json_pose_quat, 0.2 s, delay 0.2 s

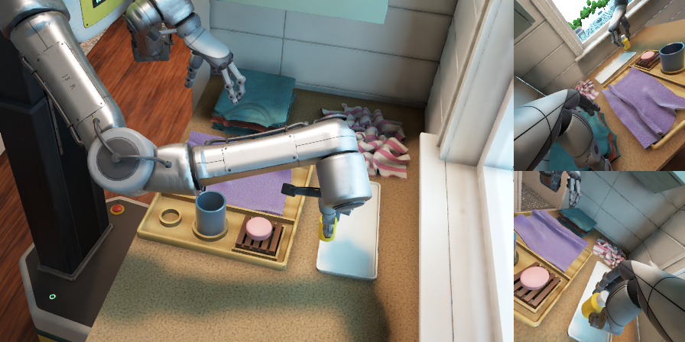R 693 -234 107, 1 -1 -100, -8 100 -1, 27, tips 15 28 134, 26 71 136, 7 70 135, -11 44 64. L 335 43 130, 0 0 -100, -100 0 0, 104, tips 9 10 133, 26 -112 135, 6 -113 135, -11 -43 72. Base. Camera 782 -1023 943, -21 70 -68, 94 33 5
{"right": {"position": [0.693, -0.234, 0.107], "rotation": [0.007, -0.042, 0.999, -0.004], "gripper": 0.027, "thumb": [0.015, 0.028, 0.134], "index": [0.026, 0.071, 0.136], "middle": [0.007, 0.070, 0.135], "ring": [-0.011, 0.044, 0.064]}, "left": {"position": [0.335, 0.043, 0.130], "rotation": [0.001, 0.707, -0.707, -0.001], "gripper": 0.104, "thumb": [0.009, 0.010, 0.133], "index": [0.026, -0.112, 0.135], "middle": [0.006, -0.113, 0.135], "ring": [-0.011, -0.043, 0.072]}, "base": [0.000, 0.000, 0.000]}

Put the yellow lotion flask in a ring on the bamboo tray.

{"right": {"position": [0.605, -0.240, 0.142], "rotation": [0.002, -0.082, 0.997, -0.005], "gripper": 0.011, "thumb": [0.016, 0.042, 0.131], "index": [0.025, 0.062, 0.133], "middle": [0.007, 0.065, 0.133], "ring": [-0.011, 0.045, 0.061]}, "left": {"rotation": [0.000, 0.707, -0.707, -0.001]}}
